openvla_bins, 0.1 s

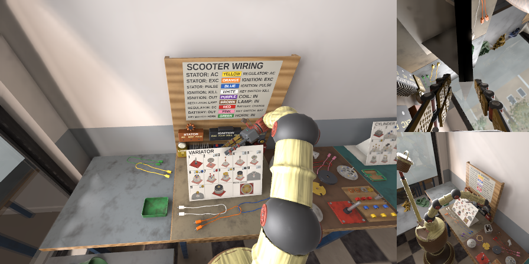R 154 99 833, -81 58 4, 8 18 -98, 45. Base. Camera 864, 0 -76 -65

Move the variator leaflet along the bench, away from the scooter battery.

129 128 127 127 128 128 9 128 128 128
